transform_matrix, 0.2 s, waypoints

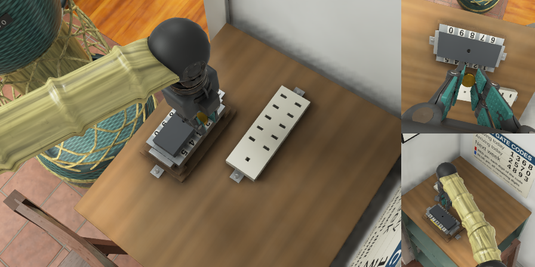R 658 195 135, 1 1 -100, -17 99 1, 22. Camera 954 64 858, -34 14 -93, 62 77 -11
matrix: -0.986 -0.168 0.011 0.658 -0.168 0.986 0.008 0.195 -0.012 0.006 -1.000 0.135; gripper: 0.022

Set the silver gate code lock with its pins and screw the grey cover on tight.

matrix: -0.945 -0.328 0.003 0.636 -0.328 0.945 0.004 0.187 -0.004 0.003 -1.000 0.133; gripper: 0.012
